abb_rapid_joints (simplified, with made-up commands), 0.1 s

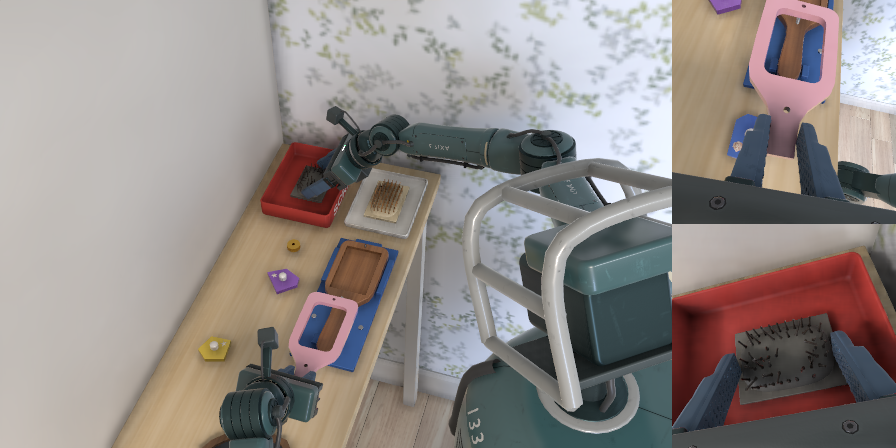R joints 62 61 -74 59 -82 31 -20, 634 -508 30, 71 10 -70, 13 -99 0, 77. L joints 40 19 -48 107 -117 72 -21, 426 -64 85, 11 -73 -68, -99 -14 -1, 23. Torso joints 369. Base. Camera 21 513 1170, 34 -59 -73, -89 -45 -4
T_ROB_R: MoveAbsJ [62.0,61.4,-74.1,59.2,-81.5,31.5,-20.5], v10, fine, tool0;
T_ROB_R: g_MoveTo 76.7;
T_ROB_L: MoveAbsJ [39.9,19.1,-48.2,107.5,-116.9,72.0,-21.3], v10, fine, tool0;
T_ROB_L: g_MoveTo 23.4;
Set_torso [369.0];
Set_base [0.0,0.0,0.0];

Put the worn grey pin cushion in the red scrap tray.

T_ROB_R: MoveAbsJ [62.0,61.6,-74.2,59.6,-81.9,31.3,-19.9], v20, fine, tool0;
T_ROB_R: g_MoveTo 75.1;
T_ROB_L: MoveAbsJ [39.8,19.1,-48.1,107.5,-116.9,71.9,-21.3], v10, fine, tool0;
T_ROB_L: g_MoveTo 0.1;
